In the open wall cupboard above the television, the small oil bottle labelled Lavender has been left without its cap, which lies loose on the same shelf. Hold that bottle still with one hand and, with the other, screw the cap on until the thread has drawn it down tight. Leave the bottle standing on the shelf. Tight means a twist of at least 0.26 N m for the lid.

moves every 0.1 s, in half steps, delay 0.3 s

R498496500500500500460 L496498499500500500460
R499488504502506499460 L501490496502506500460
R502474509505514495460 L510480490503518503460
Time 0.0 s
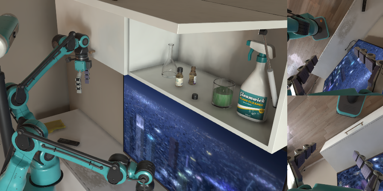C525 R507747479500600500514500599116e404658493 L425675638500600500514500599116e363654567

R509456514510526492460 L525470481507534506500
R518440519515538489460 L540464470510550510500
R530424523522552487469 L555462459516566512500
R536408529528564486500 L569462448522578513460
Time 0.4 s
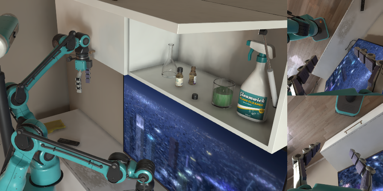C525 R507744480501600502518498598085e404658493 L426673637499600501519499598116e363654567

R539396534532574485500 L579464440528588511460
R541388534536578486500 L585468435531592509500
R543386537540580487500 L590474430534594506500
R545384537543580489500 L595480425536596502500
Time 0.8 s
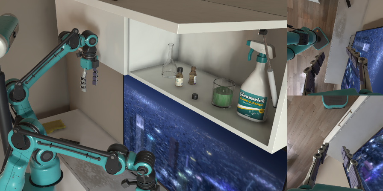C525 R512732484510599512546485587044e401657493 L436667631494599513554493584076e362653574

R545382537547580492500 L600484421538596496500
R545382537548580495500 L604486413538594494500
R543382537552578496500 L608486406539594491500
R543382537554576498500 L610486398540594489500
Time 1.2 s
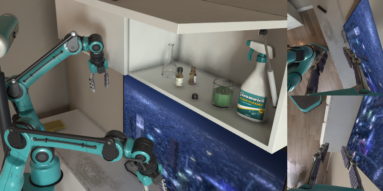C525 R520714490525593525577465553044e398656493 L451663620502594534589483541056e360652583

R543382535558574499500 L612484388542592485500
R543382535559572501500 L612480378542590485500
R543384535563570502500 L610474371543586483500
R541384534565566505500 L605470366545582484500
